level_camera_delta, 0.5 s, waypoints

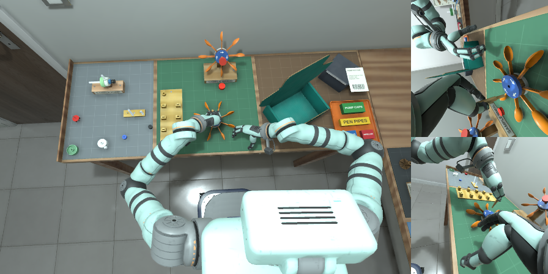R 146 898 232, -25 92 -30, -76 0 65, 66, tips 12 0 104, 18 79 106, 4 79 106. L 26 862 342, 1 67 74, -100 0 1, 0, tips 13 -31 104, 14 -48 106, 5 -37 55. Base. Camera 967, 0 96 27, 100 0 0

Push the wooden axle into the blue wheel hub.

R500500500500500500501t500500500i500500500m500500500 L514516491500503500500t501493498i501507498m500500500 B500500500
